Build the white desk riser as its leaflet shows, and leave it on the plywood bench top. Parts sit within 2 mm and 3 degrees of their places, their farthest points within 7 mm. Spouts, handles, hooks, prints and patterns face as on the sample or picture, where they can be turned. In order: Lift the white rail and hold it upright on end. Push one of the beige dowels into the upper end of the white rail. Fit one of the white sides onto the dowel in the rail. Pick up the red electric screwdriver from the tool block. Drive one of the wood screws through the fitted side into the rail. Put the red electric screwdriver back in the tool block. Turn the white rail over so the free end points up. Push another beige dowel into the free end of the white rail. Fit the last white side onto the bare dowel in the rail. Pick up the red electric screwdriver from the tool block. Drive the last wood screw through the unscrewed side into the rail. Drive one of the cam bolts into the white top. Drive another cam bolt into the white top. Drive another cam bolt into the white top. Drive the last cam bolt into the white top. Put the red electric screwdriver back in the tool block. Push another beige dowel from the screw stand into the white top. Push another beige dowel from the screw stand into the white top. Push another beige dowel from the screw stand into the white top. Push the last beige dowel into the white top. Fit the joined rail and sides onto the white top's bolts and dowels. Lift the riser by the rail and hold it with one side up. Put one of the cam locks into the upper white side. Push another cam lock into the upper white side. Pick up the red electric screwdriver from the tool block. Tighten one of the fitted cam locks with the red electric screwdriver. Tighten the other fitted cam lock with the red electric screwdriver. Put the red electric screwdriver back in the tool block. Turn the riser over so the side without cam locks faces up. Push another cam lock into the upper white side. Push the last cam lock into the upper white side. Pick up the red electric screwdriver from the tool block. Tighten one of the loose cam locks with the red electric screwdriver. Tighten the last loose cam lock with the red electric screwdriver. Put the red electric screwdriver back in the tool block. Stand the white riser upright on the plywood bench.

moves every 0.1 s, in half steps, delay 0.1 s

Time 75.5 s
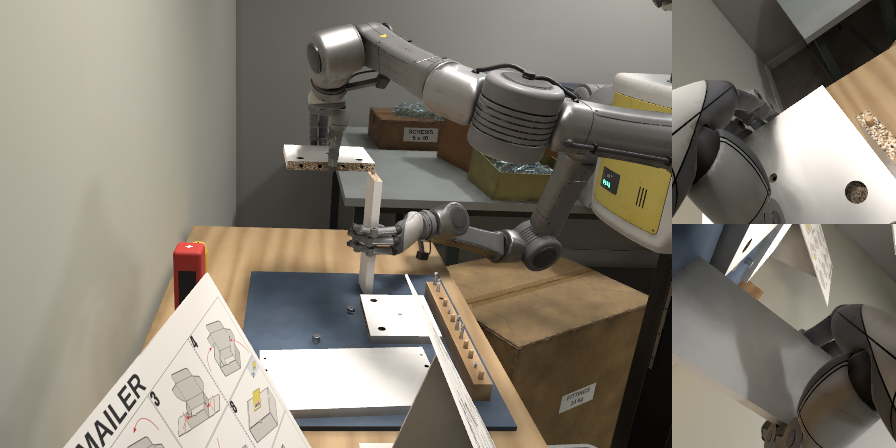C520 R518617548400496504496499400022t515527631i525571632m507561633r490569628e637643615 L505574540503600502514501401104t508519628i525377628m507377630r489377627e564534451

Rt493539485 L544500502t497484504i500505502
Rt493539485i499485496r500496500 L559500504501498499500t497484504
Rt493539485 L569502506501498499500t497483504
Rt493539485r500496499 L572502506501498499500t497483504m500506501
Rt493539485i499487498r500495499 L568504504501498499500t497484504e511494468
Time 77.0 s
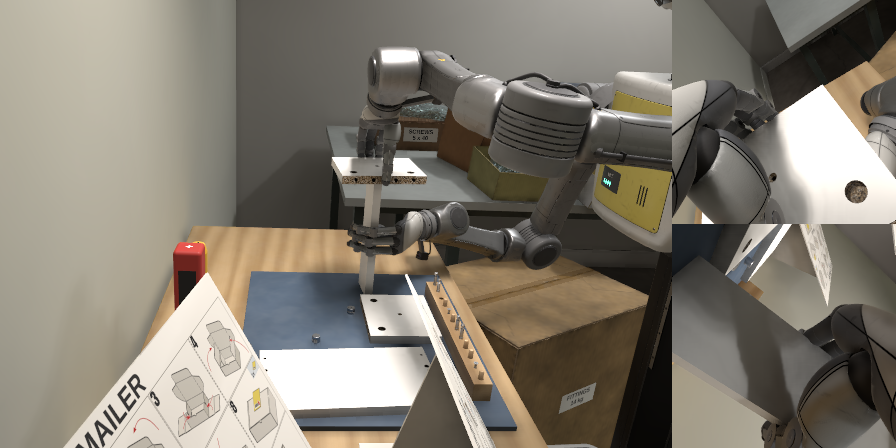C520 R518617548400496504496499400022t515527631i526571632m507561633r490569629e637642616 L529580543503600503517502401104t508519628i525377628m507377630r489377627e567536438

Rt493539485r500494498 Lt497483504
Rt493539485 L503504497499500499500t497483504
Rt493539485r500495499 Lt497483504
Rt493539485 Lt497483504m499506501
Rt493539485m499495499 Lt497484504
Rt493539485 L500502497t497484504
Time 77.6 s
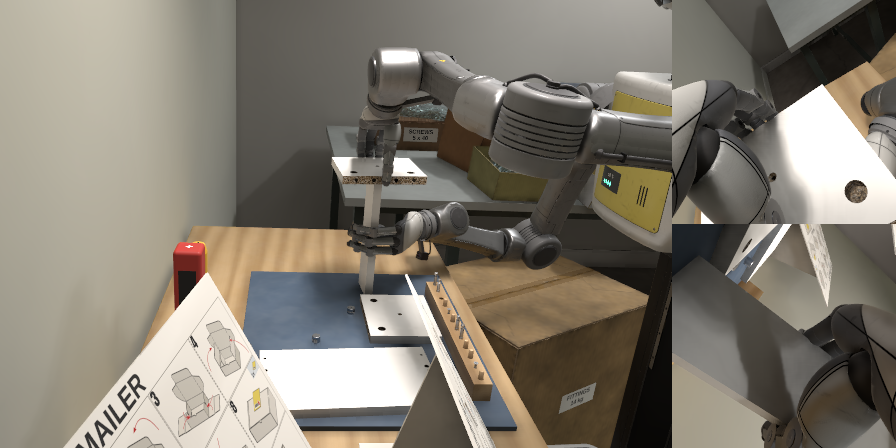C520 R518617548400496504496499400022t515527631i526571632m507561633r490569629e637642616 L529580543504600503517503401104t508519628i525376628m507377629r489377627e567536437

Rt493539485i498488498 Lt497484504
Rt493539485m500494498 L503502497t497484504r500505502
Rt493539485 Lt497484504
Rt493539485i499486497 L506502500t497484504
Rt493539485 L503502500t497484504r500506502
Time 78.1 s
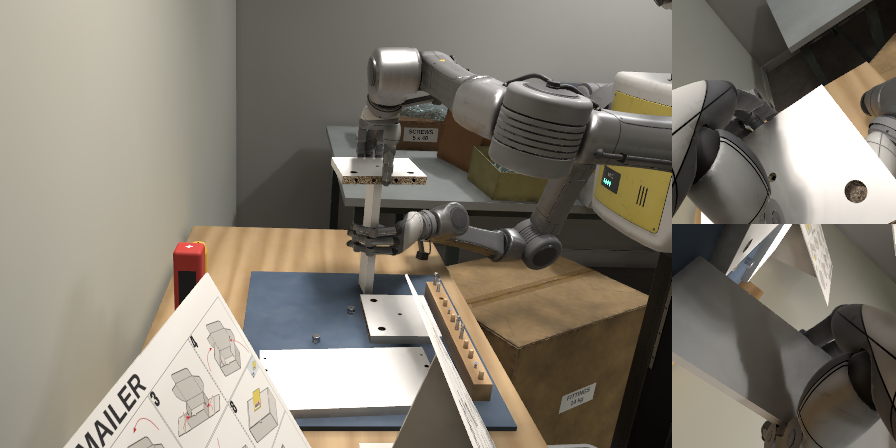C520 R518617547400496504496499400023t515527631i525572633m507561634r490569629e637642615 L529580543504600503517502401104t508518628i525376628m506377629r489377627e567536437

Rt493539485 L501502501t497484504
Rt493539485 L499502499t497483504
Rt493539485 Lt497483504
Rt493539485 L499502496t497483504
Rt493539485 L501502496t497483504
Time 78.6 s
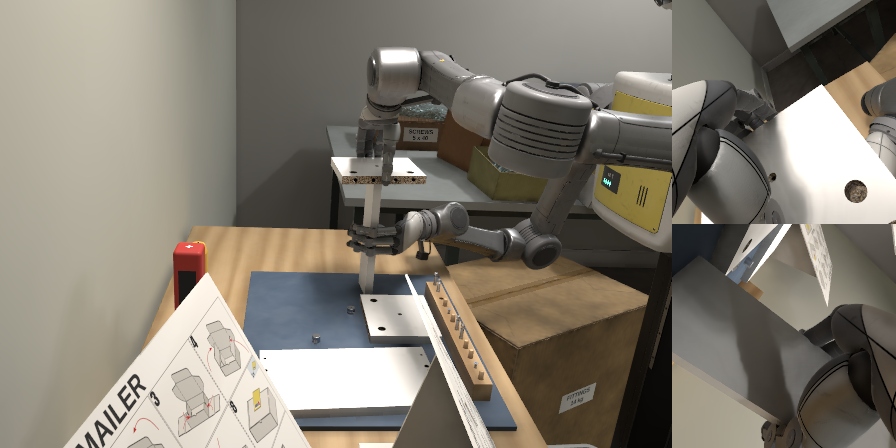C520 R518617547400496504496499400023t515527631i525572633m507561633r490569629e637642616 L529580543504600503517502401104t508519628i525376628m506377629r489377627e567536438

Rt493539485 L503502494t497484504
Rt493539485 L507502496t497484504
Rt493539485 Lt497484504m500506502
Rt493539485 L506502500t497484504r501505502
Rt493539485 L504504501t497484504
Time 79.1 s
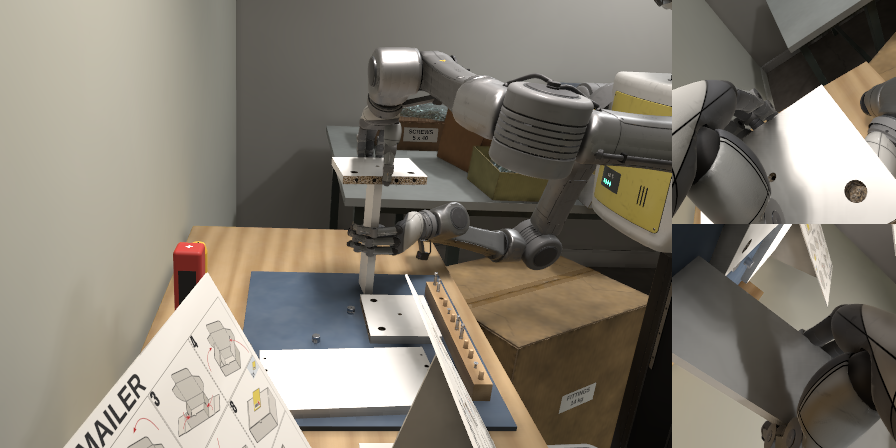C520 R518617547400496504496499400023t515527631i526572633m507561633r490569629e637642615 L529580543504600503517502401104t508518628i525376628m506377629r489377627e567536437

Rt493539485 L501504501t497484504
Rt493539485 L499502501t497484504r500506502
Rt493539485 L499502501t497484504
Rt493539485 L500502500t497483504
Rt493539485 L501504499t497483504
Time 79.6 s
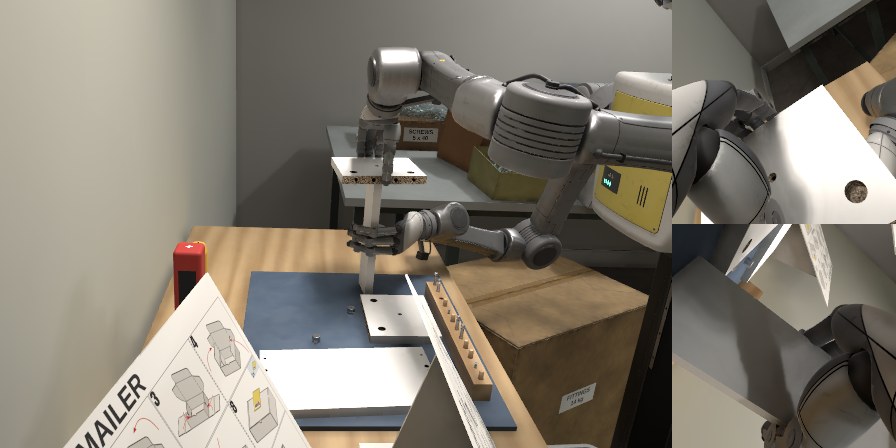C520 R518617547400496504496499400023t515527631i525572633m507561633r490569629e637642616 L529580543504600503517502401104t508519628i525376628m507377630r489377627e567536438

Rt493539485 L503504497t497483504r500505501
Rt493539485 Lt497483504
Rt493539485 L503504497t497483504
Rt493539485 Lt497484504r500504501
Rt493539485 Lt497484504
Rt493539485 Lt497484504
Rt493539485 Lt497484504r500503501
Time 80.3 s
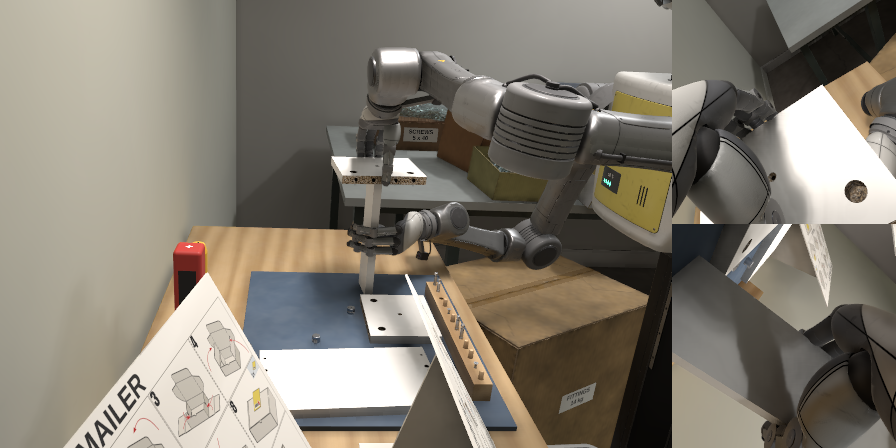C520 R518617547400496504496499400023t515527631i526572633m507561633r490569629e637642615 L529580543504600503517502401104t508518628i525376628m507377629r489377626e567536438

Rt493539485 L503502497t497484504
Rt493539485 L503498497t497484504
Rt493539485 L501494499t497484504m501506501
Rt493539485 L500490497t497484504
Rt493539485m499494497 L501494496t496484504r500504501
Rt493539485 L503500494499498501500t496484504
Rt493539485 L504506496t496484504
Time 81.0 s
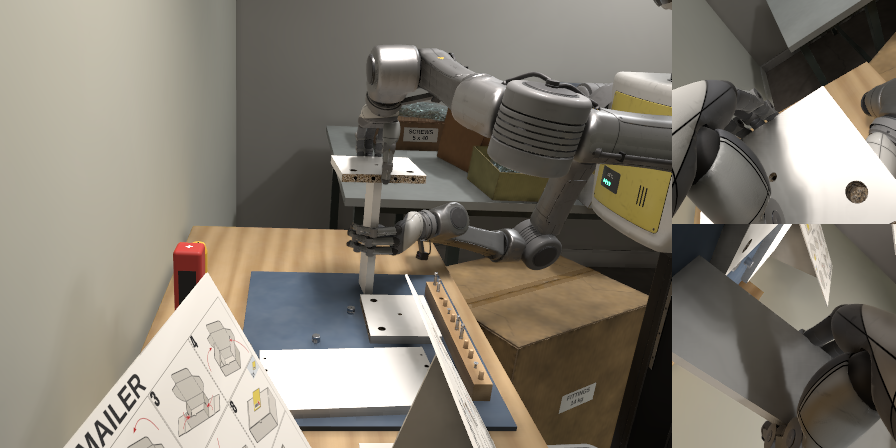C520 R518617547400496504496499400023t515527631i525572633m507561633r490569629e637642615 L529579543504600503517502401104t508518628i525376628m507377629r489377626e567535438

Rt493539485m500495499 L503506497t497484504r500503501
Rt493539485m500496499 L501504499t497484504
Rt493539485 L501502499t497484504m499506501
Rt493539485 L503502500t497484504
Rt493539485 Lt497484504
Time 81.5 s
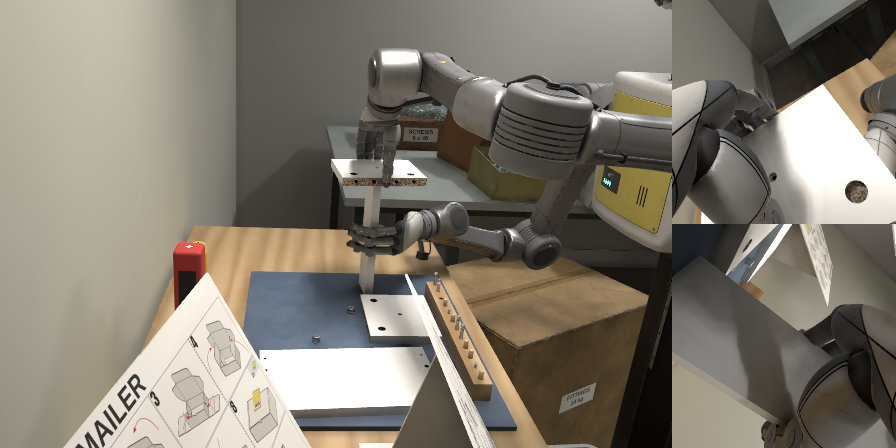C520 R518617547400496504496499400022t515527631i525572633m507560633r490569629e637642616 L529581542504600502518502402104t508518628i525376628m507377629r489377625e567536437

Rt493539485 Lt497484504m500506502
Rt493539485 Lt497484504
Rt493539485 Lt497483504r500504501
Rt493539485 L500502500t497477505i500509504m500508502
Rt493539485 L500504500t497476505r500504502
Rt493539485 L503508500t497477505
Rt493539485 L503512500t497477505i499509503r500505502
Rt493539485 L503516500t497477505r500506502
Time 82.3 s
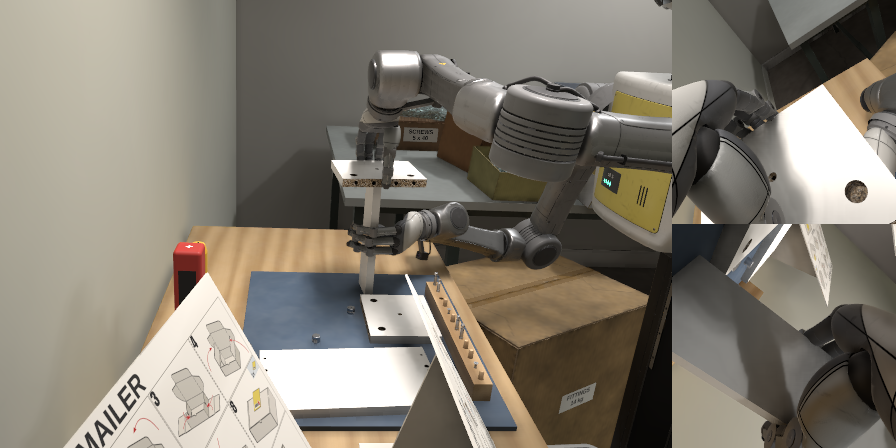C520 R518617547400496504496499400022t515527631i525572633m507560633r490569629e637642616 L529582542504600503518502402104t508518628i526377629m507377630r489377626e567537437

Rt493539485 L501518499t497477505e497506506
Rt493539485 L501518499t497476505e497506506
Rt493539485 L501518499t497476505r500505502e497506506
Rt493539485 Lt497476505
Rt493539485 L503516500t497476505
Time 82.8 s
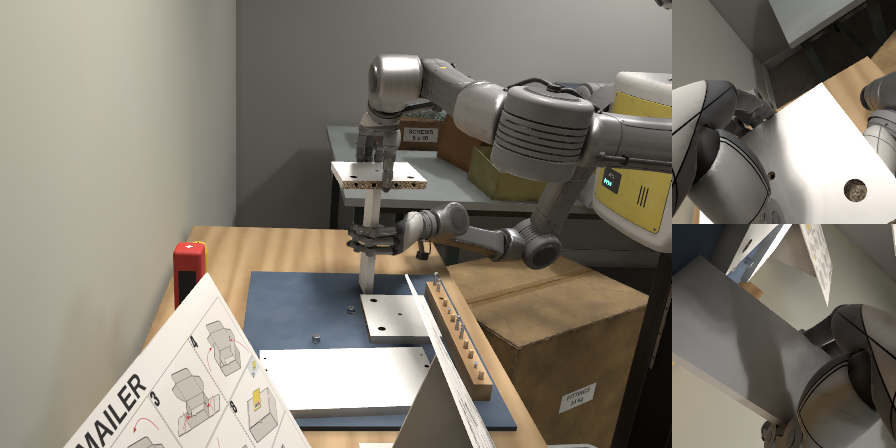C520 R518617547400496504496499400022t515527631i525572633m507560633r490569629e637642616 L529583542503600503518502402104t508518628i526376628m507377630r489377626e567537437

Rt493539485 Lt497476505
Rt493539485 Lt497476505r500506502
Rt493539485 Lt497476505
Rt493539485 L501510499t497477505
Rt493539485 L501506499499500499500t497479505i499508503r500505502
Rt493539485 L501502499500500500500t499491503i500504502m500503501r500502501
Rt493539485 L503500500t500501500i500499500m500499500r500499500
Rt493539485 L503498500
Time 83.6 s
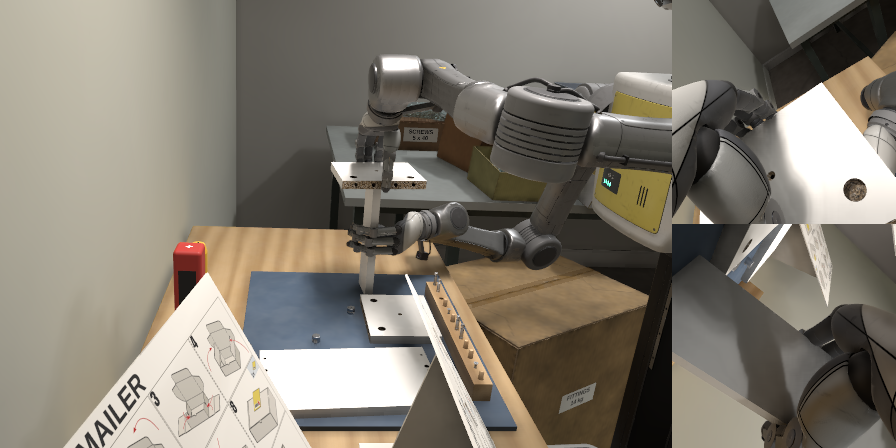C520 R518617547400496504496499400022t515527631i525572633m507560633r490569629e637642615 L529583542503600503518502402104t508519628i526376628m507377630r489377626e568537437

Rt493539485 L503496500i500500499m500499499r500499499
Rt493539485 L503484500t500500499i500500499
Rt493539485 L504466499t500502499i500498498m500498498r500498498
Rt493539485 L504456499t499508498i500494496m500495496r500494495
Rt493539485 L503460500t499510497i499494496m500494495r500493495
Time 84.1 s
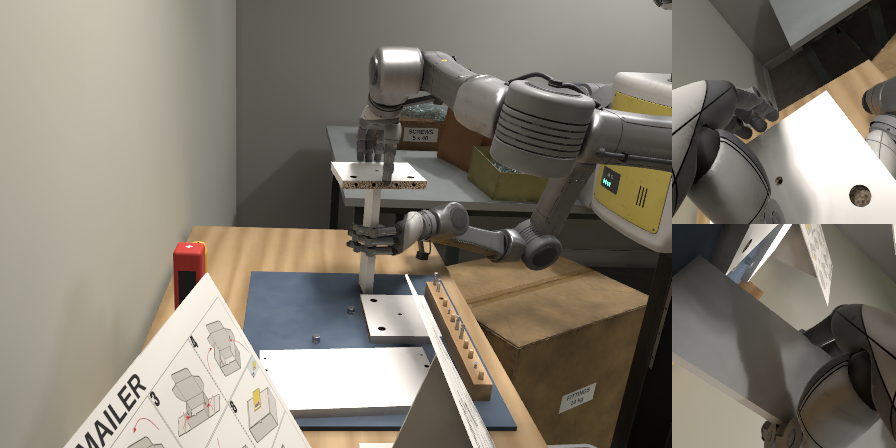C520 R518617547400496504496499400022t515527631i525572633m507560633r490569629e637642615 L529578542503600503518502402104t507523626i526372625m507373627r489373623e568534437

Rt493539485 L501472499t499507497i499497497
Rt493539485m500496499 Lt500502499m499498498
Rt493539485
Rt493539485 Lr499500500
Rt493539485
Rt493539485 Lt500499500i500501501
Rt493539485 Lt501495503i500506506m500504503r499512505
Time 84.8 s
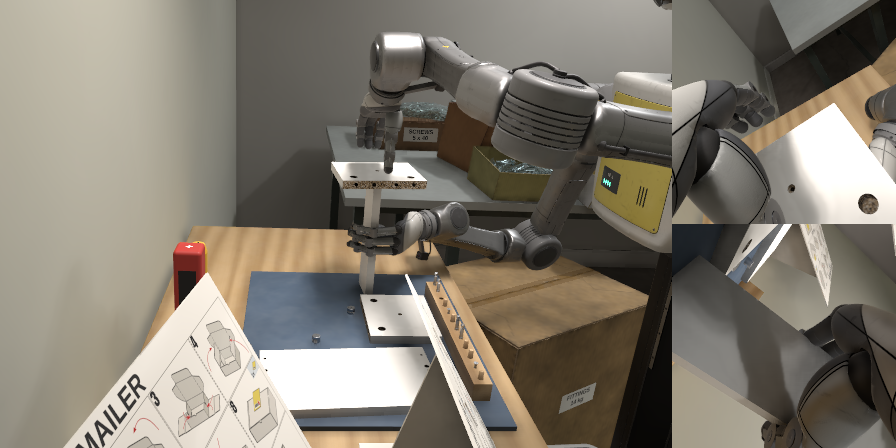C520 R518617547400496504496499400023t515527631i525572633m507561633r490569629e637642615 L529574542503600503518502402104t506529624i525369622m506369623r488368620e568532437

Rt493539485 Lt501488506i501512509m500510507r498554502
Rt493539485 Lt502484507i501516510m501515510r500582473
Rt493539485 Lt502486506i500514508m501514509r501566452
Rt493539485 Li500507503r503530454
Rt493539485 L503498500i500503501m500504502
